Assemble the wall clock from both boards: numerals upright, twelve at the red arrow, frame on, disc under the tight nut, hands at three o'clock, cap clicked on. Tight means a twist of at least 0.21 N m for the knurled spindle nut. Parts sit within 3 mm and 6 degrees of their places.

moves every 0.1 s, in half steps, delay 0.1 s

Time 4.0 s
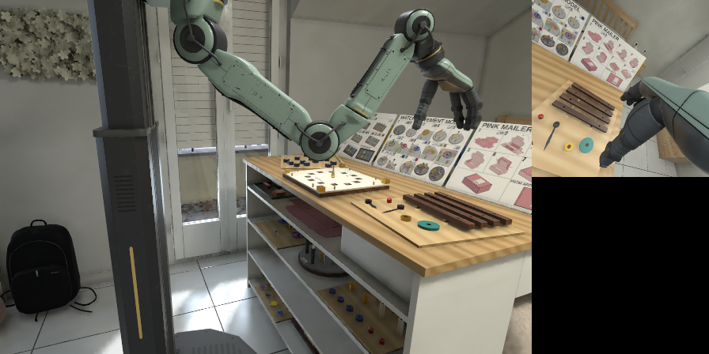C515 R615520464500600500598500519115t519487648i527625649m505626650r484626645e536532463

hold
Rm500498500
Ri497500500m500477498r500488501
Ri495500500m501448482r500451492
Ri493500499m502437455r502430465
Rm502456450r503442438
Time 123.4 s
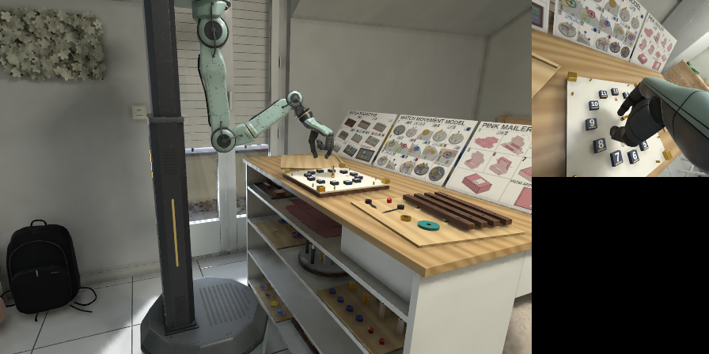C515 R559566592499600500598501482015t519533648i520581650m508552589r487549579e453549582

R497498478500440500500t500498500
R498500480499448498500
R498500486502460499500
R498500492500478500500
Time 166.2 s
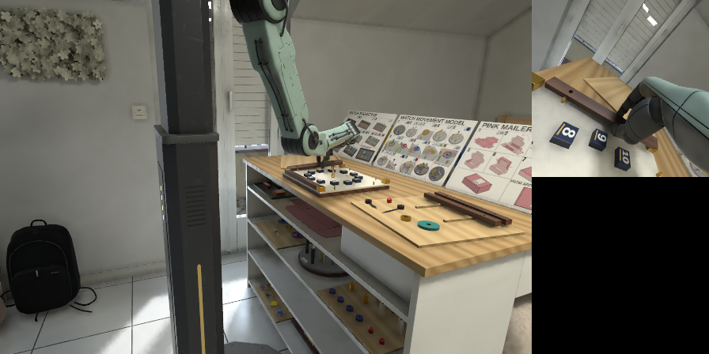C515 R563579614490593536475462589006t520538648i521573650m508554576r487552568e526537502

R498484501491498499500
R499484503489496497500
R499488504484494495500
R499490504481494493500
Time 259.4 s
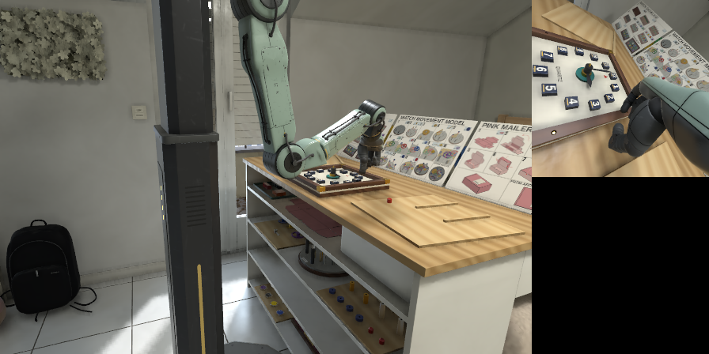C515 R594574535499600501554500584015t522532629i523580631m508552589r487549580e510548471

R553514395497576499500
R549526403497570499500
R543536417497560499500
R529542445497540499500
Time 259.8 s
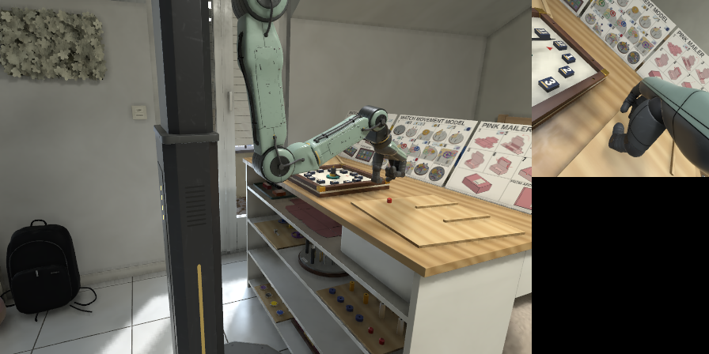C515 R605579514499600502589500546014t522533628i523580631m508552589r487549580e504548467

R514540472497520497500
R505528490
R501514497497502499500
R500508500
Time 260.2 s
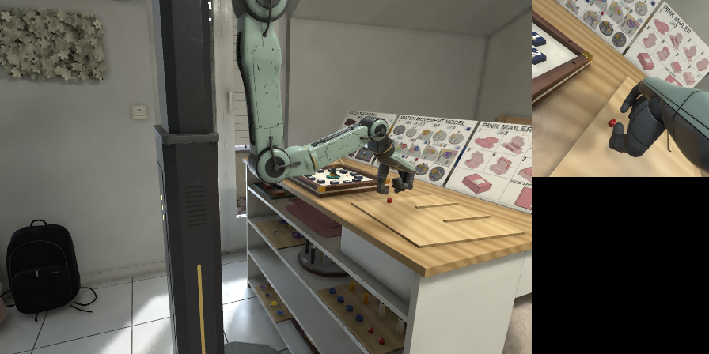C515 R607585510500600500593500537014t522533628i523580631m508552589r487549580e502549466

hold
hold
hold
R498516501
R496530501t500501501i500498500
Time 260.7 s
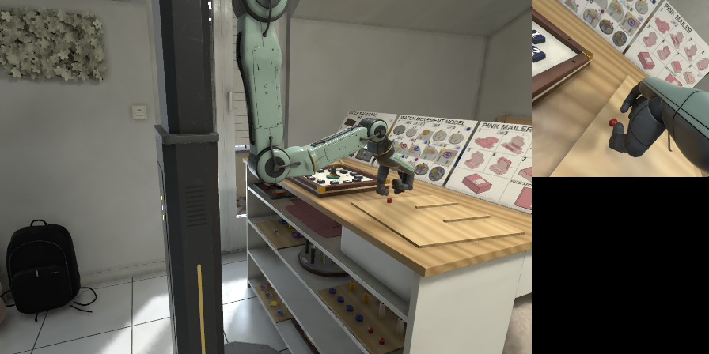C515 R607586510500600500593500537014t522533628i523580631m508552589r487549580e501549466

R496530501t500505500i501495500
R498524501i501495500
R500514500i501495500
Ri500495500
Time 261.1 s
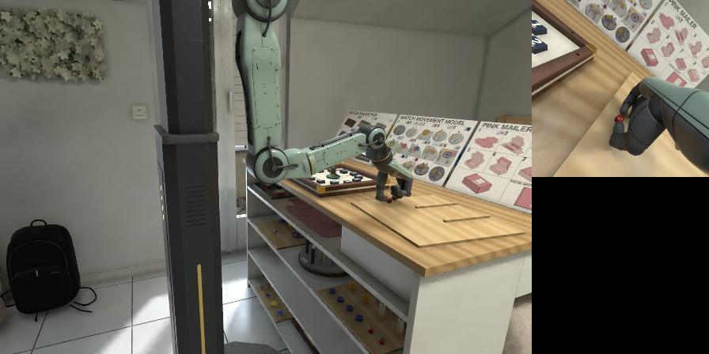C515 R606592510500600500593500537008t523537629i524575631m508552589r487549580e500549466

R500500500t500501500i500495500
Rt500502500i500495500
Rt500503500i500499499
Rt500503498i501495497m500500499r500500499
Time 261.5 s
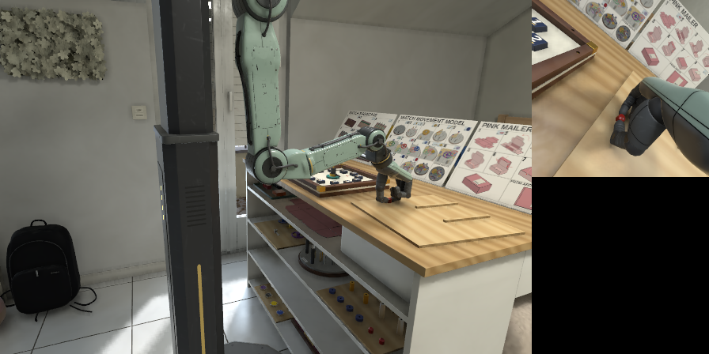C515 R606592510500600500593500537004t522538629i524571631m508552589r487549580e500549466

Rt501508495i502490494m500500496r500500496
Rt502512494i503486493
R500496500i502488494m500500496r500500496
R500478500t501513495i502487494m500500496r500500497
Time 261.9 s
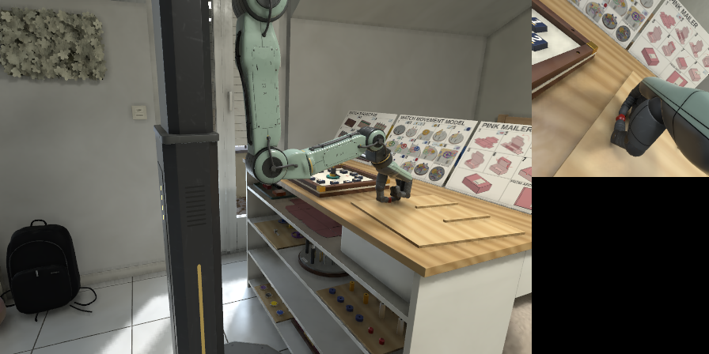C515 R606592510500600500593500537002t523540627i525569630m508553586r487549576e500549466

R499458504i502487493m500500496r500500497
R488446523m500500496r500500497
R477440545m500500496r500501497
R464444570
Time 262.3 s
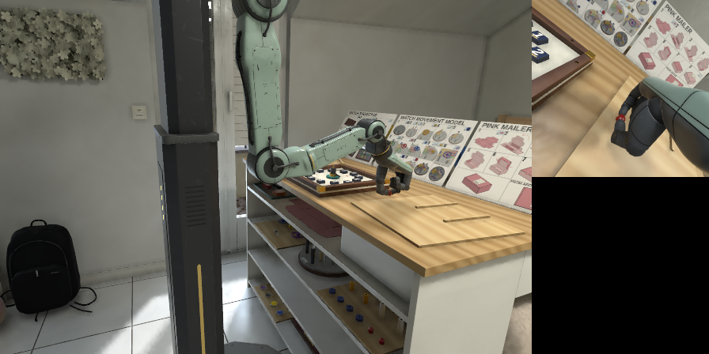C515 R604583514500600500593499537002t522540628i524569631m508553580r487549572e501549467

R453454590m500501497r500501497
R446470601
R445484606
R446494607m500501499r500501498
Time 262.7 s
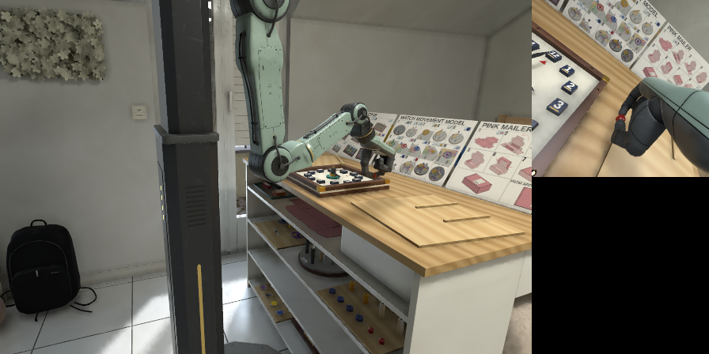C515 R594574534501600500593499537002t522540628i524569631m508554577r487550569e504548471

R446496607
R446492607
R444494606
R446496601
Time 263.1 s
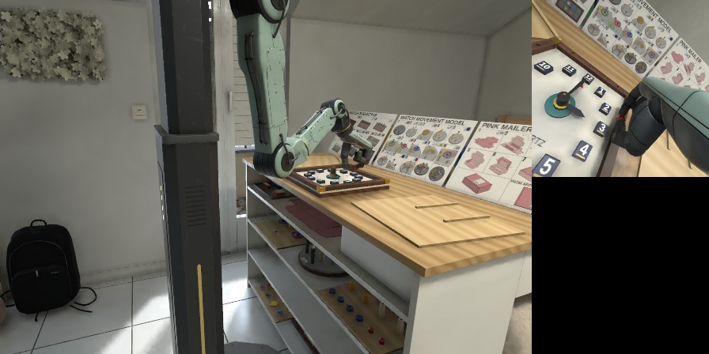C515 R582573557501600500593500537003t522540628i524569631m508554576r487551567e507547480

R450498594
R462500573
R475502548
R488504523
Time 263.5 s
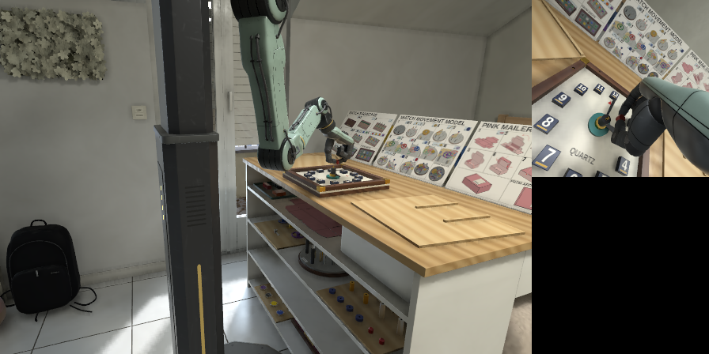C515 R572573576501600499593500537003t522540628i524569631m508554576r487551567e508545489

R497504505
R499506498
hold
R500502500
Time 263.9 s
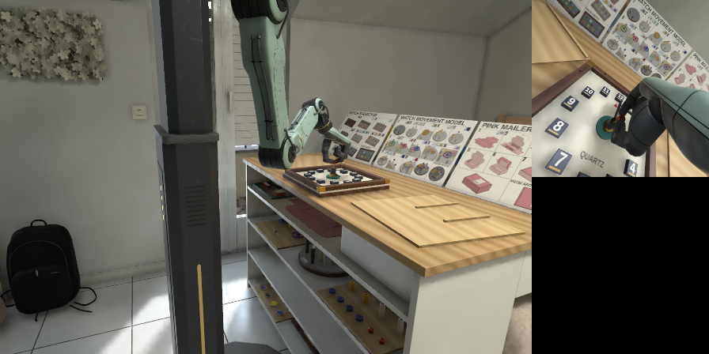C515 R571574577500600500593500537003t522540628i524569631m508554576r487551567e508545489

hold
hold
hold
R500504500499500492500
R499508503500500485500
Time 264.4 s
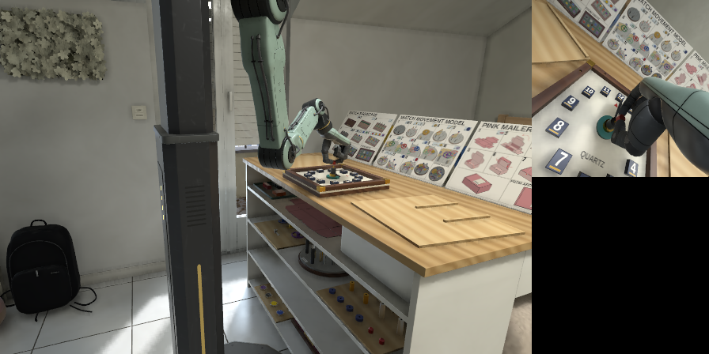C515 R571574577501600500593499537003t522540628i524569631m508554576r487551567e507545489

R498510501499500490500t503513494r500501500
R500506500
R500508500
R500508500
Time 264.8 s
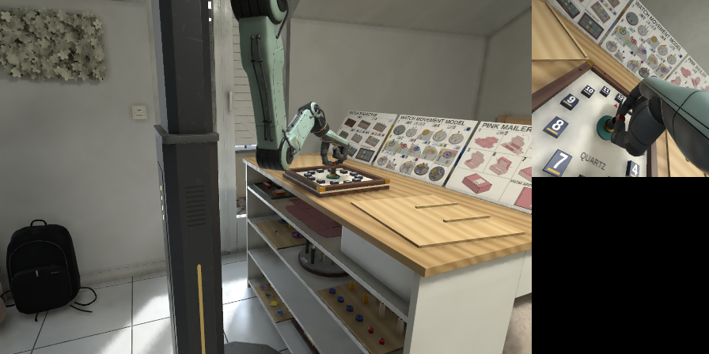C515 R571576578507600500593494537003t523540628i524569630m508554576r487552567e506545488

hold
hold
hold
R500504500t502514494i503486492
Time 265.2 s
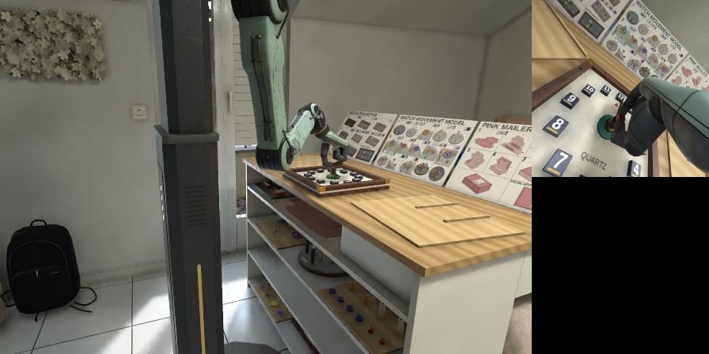C515 R571576577507600500593494537003t523540628i524569630m508554576r487552567e506546487

R500508500t502515493i503485491
R501510502
R501512502
R501512502
